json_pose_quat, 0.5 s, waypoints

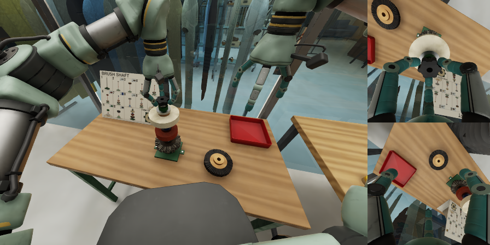R 410 -262 364, 0 0 -100, 14 99 0, 135, tips 0 -76 147, 65 38 147, -65 38 147. L 490 19 314, 0 0 -100, -56 83 0, 42, tips 0 30 146, 25 -14 145, -25 -14 145. Base. Head -7 43. Camera 108 -11 555, 72 -9 -69, -12 -99 0
{"right": {"position": [0.410, -0.262, 0.364], "rotation": [0.000, 0.072, 0.997, 0.000], "gripper": 0.135, "thumb": [0.000, -0.076, 0.147], "index": [0.065, 0.038, 0.147], "middle": [-0.065, 0.038, 0.147]}, "left": {"position": [0.490, 0.019, 0.314], "rotation": [0.000, -0.292, 0.956, 0.001], "gripper": 0.042, "thumb": [0.000, 0.030, 0.146], "index": [0.025, -0.014, 0.145], "middle": [-0.025, -0.014, 0.145]}, "base": [0.000, 0.000, 0.000], "head": [-0.120, 0.751]}

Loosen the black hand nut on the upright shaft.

{"right": {"position": [0.410, -0.262, 0.365], "gripper": 0.136, "thumb": [0.000, -0.076, 0.148], "index": [0.066, 0.038, 0.147], "middle": [-0.066, 0.038, 0.147]}, "left": {"position": [0.489, 0.019, 0.314], "rotation": [-0.001, 0.240, 0.971, 0.001], "gripper": 0.060, "thumb": [0.000, 0.038, 0.146], "index": [0.033, -0.019, 0.146], "middle": [-0.033, -0.019, 0.147]}}
